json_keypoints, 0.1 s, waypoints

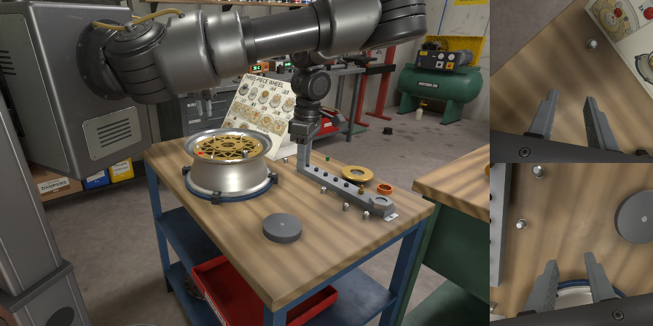R 420 -429 137, 0 0 -100, -100 3 0, 32. L 714 94 133, 19 3 -98, 13 -99 -1, 32. Base. Camera -295 -621 477, 80 42 -43, 46 -89 -1
{"right": {"points": [419.7, -429.4, 257.1, 445.9, -429.7, 137.1, 393.9, -428.1, 137.0]}, "left": {"points": [691.2, 90.8, 251.2, 717.5, 68.9, 133.3, 710.8, 120.1, 133.6]}, "base": [0.0, 0.0, 0.000]}

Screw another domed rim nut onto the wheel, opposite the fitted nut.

{"right": {"points": [423.4, -506.6, 227.9, 445.5, -492.2, 108.0, 402.4, -521.3, 107.9]}, "left": {"points": [716.2, 94.6, 192.1, 763.4, 59.9, 84.3, 772.9, 110.7, 84.5]}, "base": [0.5, 0.0, 0.001]}
